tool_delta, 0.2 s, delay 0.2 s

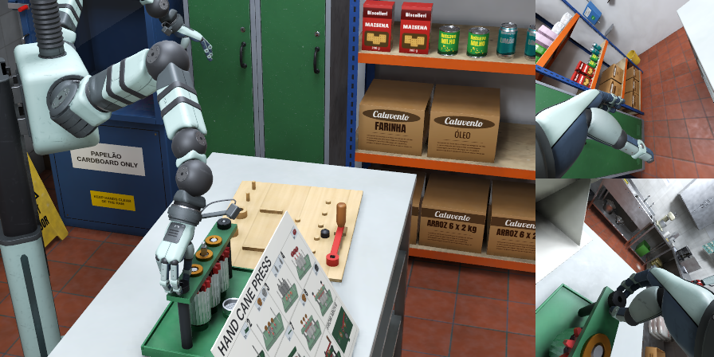R -186 846 1183, 2 100 -3, -45 -2 -89, 22, tips 12 22 104, 20 57 105, 5 57 105, -9 37 47. L -245 767 2240, 0 100 0, -93 0 -36, 81, tips 13 10 103, 18 -89 104, 3 -89 105, -11 -90 102. Base. Camera 1013, -1 47 88, 100 3 0

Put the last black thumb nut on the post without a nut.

R501500502499498592485t503519494i498491498m500492497r500500500 L501500499 B500500500
